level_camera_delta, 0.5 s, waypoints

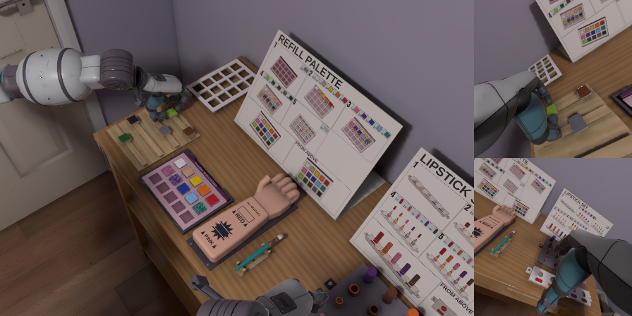R 79 902 286, 0 100 0, 83 0 55, 119, tips 21 -14 152, 30 130 154, 6 130 155. L -196 1065 944, 0 100 -1, -79 -1 -61, 16, tips 24 -32 133, 26 -84 135, 9 -54 93. Camera 1083, 0 81 59, 100 0 0

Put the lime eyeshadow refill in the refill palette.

R500500500 L500502500500500500494t500495500i501505500m500500500
